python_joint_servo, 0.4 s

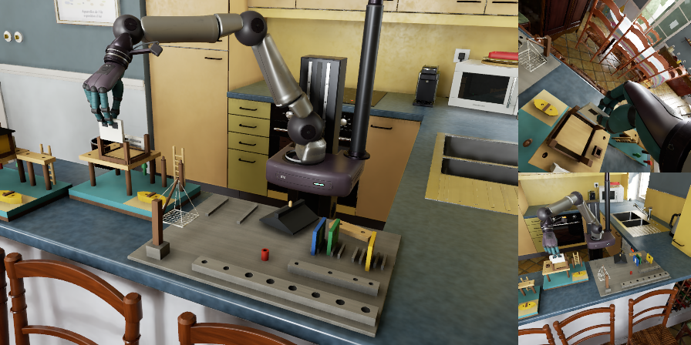R joints 61 32 27 62 12 61 -49, 541 -358 231, 1 -2 -100, 100 7 0, 3, tips 15 36 124, 24 55 125, 6 54 125, -10 43 56, -22 42 51. Torso joints 643. Base. Camera 1315 393 496, -85 -37 -36, -41 91 3
arm.servo_j([1.069, 0.555, 0.471, 1.088, 0.218, 1.067, -0.853])
arm.gripper.move(0.003)
arm.move_thumb(0.015, 0.036, 0.124)
arm.move_index(0.024, 0.055, 0.125)
arm.move_middle(0.006, 0.054, 0.125)
arm.move_ring(-0.010, 0.043, 0.056)
arm.move_little(-0.022, 0.042, 0.051)
torso.move(0.643)
base.move(0.000, 0.000, 0.000)

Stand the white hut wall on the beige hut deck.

arm.servo_j([1.075, 0.559, 0.472, 1.116, 0.222, 1.037, -0.867])
arm.gripper.move(0.000)
arm.move_thumb(0.016, 0.048, 0.121)
arm.move_index(0.023, 0.051, 0.123)
arm.move_middle(0.005, 0.047, 0.121)
arm.move_little(-0.021, 0.042, 0.051)
